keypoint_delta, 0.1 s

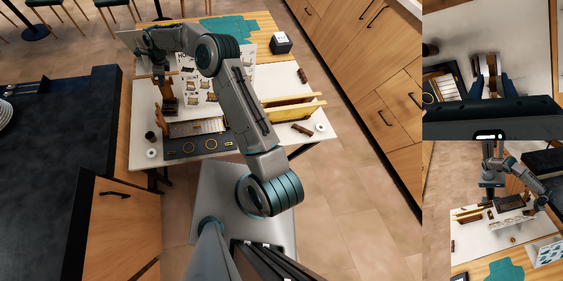R -250 614 610, -14 99 -1, -2 1 100, 36. Base. Head 8 66. Camera 1598, 0 91 41, 100 0 0

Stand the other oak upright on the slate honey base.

R500504500500501500500500500 B500500500 E499499
